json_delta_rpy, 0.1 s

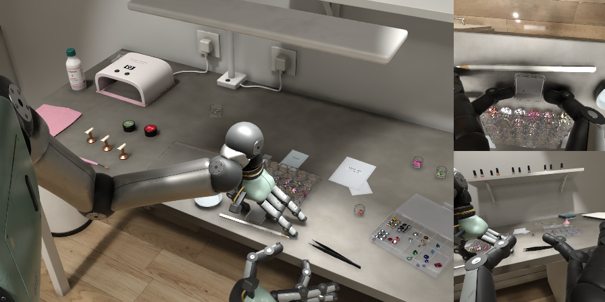R 528 97 96, 81 56 18, 58 -81 -6, 42, tips 0 -30 145, 23 102 129, 0 29 146, -23 99 132. L 534 323 1, 14 9 -99, -70 72 -4, 42, tips 0 30 128, 23 -103 129, 0 -29 131, -23 -103 129. Camera 283 -529 860, 17 78 -60, 97 -24 -4

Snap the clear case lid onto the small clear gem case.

{"left": {"grip": 0.26, "thumb": {"thumb_x": 0.0, "thumb_y": 1.8, "thumb_z": 0.4}, "index": {"index_x": 0.0, "index_y": 1.1, "index_z": 1.1}, "ring": {"ring_x": 0.0, "ring_y": 1.1, "ring_z": 1.1}}}
